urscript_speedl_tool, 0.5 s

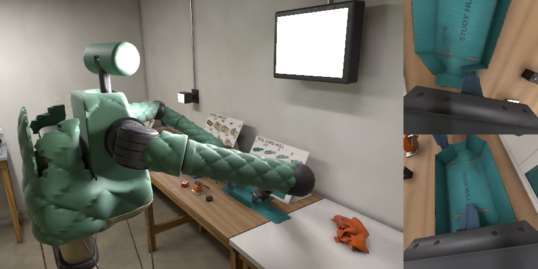R 254 815 1538, -35 74 58, 85 0 52, 0. L 131 799 1670, 4 100 -6, -85 0 -52, 0. Base. Camera 832, -1 27 96, 100 4 0

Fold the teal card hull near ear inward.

speedl(in_tool([0.000, 0.000, 0.000, 0.00, 0.00, 0.00]), a=5) # right
rq_move(255) # right
speedl(in_tool([0.044, -0.013, 0.001, -0.01, -0.02, 0.00]), a=5) # left
rq_move(172) # left
set_base([0.000, 0.000, 0.000])
